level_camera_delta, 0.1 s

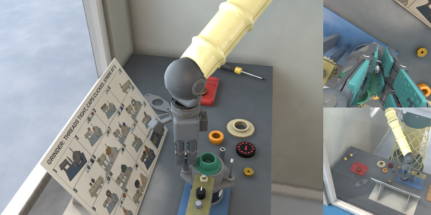R 29 619 573, 0 100 0, -2 0 100, 11. Base. Camera 760, -3 63 78, 100 5 0

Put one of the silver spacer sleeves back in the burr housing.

R500501500500500500520 B500500500
